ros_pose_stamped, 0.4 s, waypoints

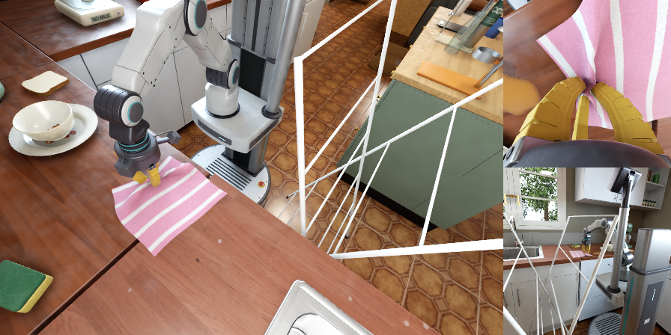R 509 137 916, 0 0 -100, 10 100 0, 12. Camera 658 516 1458, -53 -29 -80, -59 80 11
pose: {position: {x: 0.5090, y: 0.1374, z: 0.9160}, orientation: {x: 0.049, y: 0.999, z: 0.000, w: 0.002}}
gripper: {position: 0.0123}

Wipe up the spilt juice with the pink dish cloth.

pose: {position: {x: 0.5081, y: 0.1376, z: 0.9133}, orientation: {x: 0.049, y: 0.999, z: 0.000, w: 0.002}}
gripper: {position: 0.0042}
